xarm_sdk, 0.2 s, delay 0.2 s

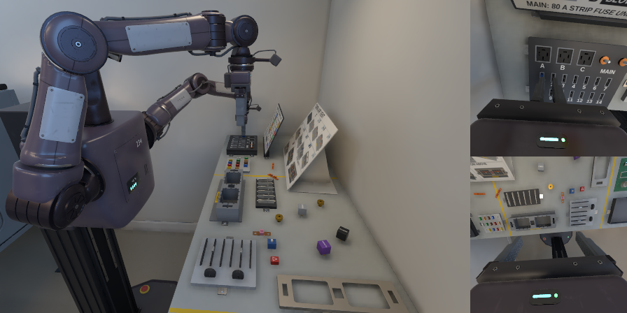R 437 80 355, 0 0 -100, 0 -100 0, 110. L 404 737 64, 1 2 -100, 0 -100 -2, 14. Base. Camera 480 -571 536, -9 90 -43, 100 9 -2
right.set_servo_cartesian([437.4, 80.3, 354.9, 179.8, 0.2, 0.0])
right.set_gripper_position(850)
left.set_servo_cartesian([403.6, 737.3, 64.3, -179.0, -0.4, 0.2])
left.set_gripper_position(111)
base.move(0.0, 0.0, 0.0)

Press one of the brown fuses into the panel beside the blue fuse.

right.set_servo_cartesian([436.8, 79.3, 355.1, 179.8, 0.2, 0.0])
left.set_servo_cartesian([400.4, 645.2, 68.5, -179.3, -0.1, 0.1])
base.move(-0.1, -0.1, 0.0)
